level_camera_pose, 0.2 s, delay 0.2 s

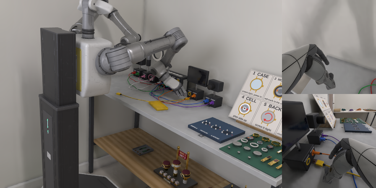R 302 619 1869, 50 81 30, 52 0 -85, 17, tips 16 28 122, 18 74 123, 7 47 80, -11 43 71. L -145 462 2070, 12 82 57, 98 -1 -20, 17, tips 16 -28 123, 17 -74 124, 7 -47 80, -11 -43 71. Base. Camera 655, 2 32 95, 100 -6 0
R576655717550581530552500415017t500500500i500500500m500500500r500500500 L464616767512582557598499480017t500500500i500500500m500500500r500500500 B500500500

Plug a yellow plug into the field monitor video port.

R583660720551581528548500412007t500509499i501491498m500500499r500500499 L464616767512582557598500480016t501500500r500500499
